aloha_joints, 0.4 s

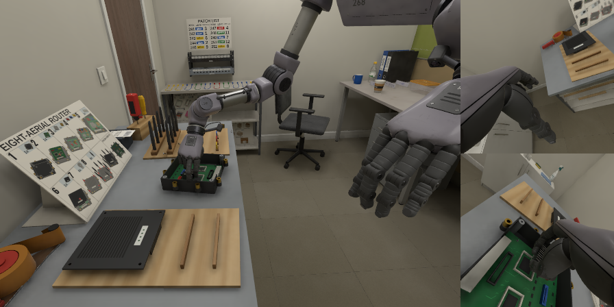R joints 12 14 74 46 -60 -65, 515 -299 905, 11 -2 -99, 65 76 6, 22, tips 14 31 122, 21 57 122, 5 79 127, -12 43 56, -28 40 51. L joints 9 12 127 20 -98 -3, 470 280 1173, 0 0 -100, -97 26 0, 96, tips 15 12 123, 26 -105 124, 5 -106 125, -16 -106 122, -40 -102 103. Torso joints 678. Base. Camera 796 379 1366, -47 -74 -47, -83 55 -3
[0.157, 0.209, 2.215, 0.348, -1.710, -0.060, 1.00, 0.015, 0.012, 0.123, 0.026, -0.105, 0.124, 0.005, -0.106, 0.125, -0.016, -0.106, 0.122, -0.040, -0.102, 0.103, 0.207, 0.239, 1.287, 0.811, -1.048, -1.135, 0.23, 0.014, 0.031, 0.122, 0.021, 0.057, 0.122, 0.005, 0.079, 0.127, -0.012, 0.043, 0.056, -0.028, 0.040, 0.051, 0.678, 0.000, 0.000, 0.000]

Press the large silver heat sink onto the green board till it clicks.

[0.157, 0.208, 2.215, 0.347, -1.709, -0.061, 1.00, 0.015, 0.012, 0.123, 0.026, -0.105, 0.124, 0.005, -0.106, 0.125, -0.016, -0.106, 0.122, -0.040, -0.102, 0.103, 0.206, 0.245, 1.289, 0.818, -1.069, -1.144, 0.07, 0.018, 0.058, 0.111, 0.021, 0.054, 0.120, 0.005, 0.051, 0.117, -0.012, 0.043, 0.056, -0.028, 0.040, 0.051, 0.678, 0.000, 0.000, 0.000]
